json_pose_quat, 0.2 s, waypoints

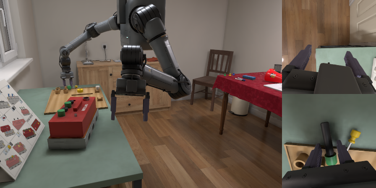R 435 -581 28, 0 1 -100, -97 -26 0, 42. L 220 595 227, 16 41 -90, 98 -19 9, 94. Base. Camera 380 1214 511, -29 -91 -31, -95 30 1
{"right": {"position": [0.435, -0.581, 0.028], "rotation": [0.005, -0.793, 0.610, 0.004], "gripper": 0.042}, "left": {"position": [0.220, 0.595, 0.227], "rotation": [0.109, -0.745, -0.627, -0.201], "gripper": 0.094}, "base": [0.000, 0.000, 0.000]}

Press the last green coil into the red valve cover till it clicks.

{"right": {"gripper": 0.035}, "left": {"position": [0.221, 0.595, 0.227]}}
